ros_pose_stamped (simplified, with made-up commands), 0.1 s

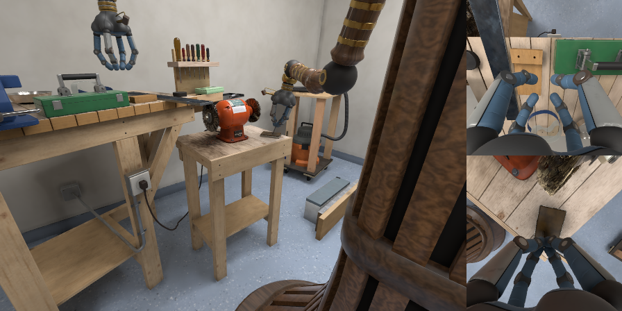R 582 -547 828, 17 12 -98, -14 -98 -15, 1, tips 0 -9 179, 8 1 179, -1 12 179, -13 -1 179. L 895 103 1124, 0 0 -100, -80 60 0, 44, tips 0 31 179, 32 0 179, 0 -32 179, -31 0 179. Base. Camera -87 421 1123, 67 -64 -39, -69 -72 -1
right_pose: {position: {x: 0.5823, y: -0.5474, z: 0.8276}, orientation: {x: -0.992, y: 0.077, z: -0.080, w: 0.068}}
right_gripper: {position: 0.0010}
right_thumb: {thumb_x: 0.0000, thumb_y: -0.0087, thumb_z: 0.1785}
right_index: {index_x: 0.0084, index_y: 0.0008, index_z: 0.1793}
right_middle: {middle_x: -0.0005, middle_y: 0.0118, middle_z: 0.1794}
right_ring: {ring_x: -0.0127, ring_y: -0.0012, ring_z: 0.1789}
left_pose: {position: {x: 0.8951, y: 0.1028, z: 1.1245}, orientation: {x: 0.450, y: -0.893, z: -0.002, w: 0.001}}
left_gripper: {position: 0.0436}
left_thumb: {thumb_x: 0.0000, thumb_y: 0.0315, thumb_z: 0.1787}
left_index: {index_x: 0.0318, index_y: 0.0001, index_z: 0.1786}
left_middle: {middle_x: -0.0001, middle_y: -0.0317, middle_z: 0.1785}
left_ring: {ring_x: -0.0314, ring_y: 0.0002, ring_z: 0.1787}
base: {forward: 0.0000, left: 0.0000, turn_left: 0.000}

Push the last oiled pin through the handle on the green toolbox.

right_pose: {position: {x: 0.5815, y: -0.5463, z: 0.8236}, orientation: {x: -0.992, y: 0.076, z: -0.079, w: 0.068}}
right_gripper: {position: 0.0000}
right_thumb: {thumb_x: -0.0005, thumb_y: -0.0046, thumb_z: 0.1766}
right_index: {index_x: 0.0037, index_y: 0.0008, index_z: 0.1770}
right_middle: {middle_x: -0.0005, middle_y: 0.0041, middle_z: 0.1754}
right_ring: {ring_x: -0.0074, ring_y: -0.0003, ring_z: 0.1761}
left_pose: {position: {x: 0.8955, y: 0.1025, z: 1.1244}, orientation: {x: 0.450, y: -0.893, z: -0.001, w: 0.002}}
left_gripper: {position: 0.0433}
left_thumb: {thumb_x: 0.0000, thumb_y: 0.0317, thumb_z: 0.1787}
left_index: {index_x: 0.0319, index_y: 0.0001, index_z: 0.1786}
left_middle: {middle_x: -0.0001, middle_y: -0.0318, middle_z: 0.1785}
left_ring: {ring_x: -0.0315, ring_y: 0.0003, ring_z: 0.1786}
